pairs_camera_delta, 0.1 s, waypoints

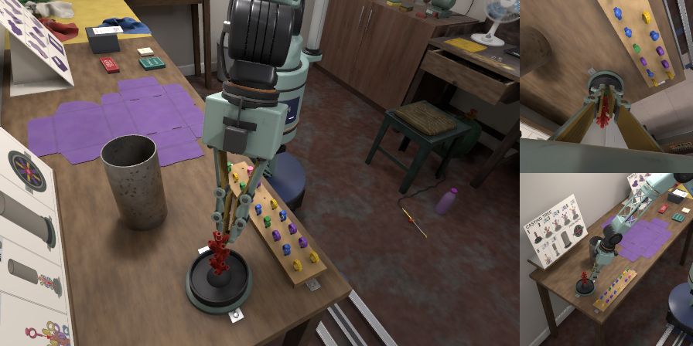R -57 102 584, -17 91 39, 96 24 -14, 9. Base. Camera 579, 8 -74 -67

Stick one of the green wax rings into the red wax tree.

position x=+0 y=+0 z=+0 rotation rx=-0.2 ry=+0.3 rz=+0.2 grip=-9 | base forward=+0 left=+0 turn_left=+0.0
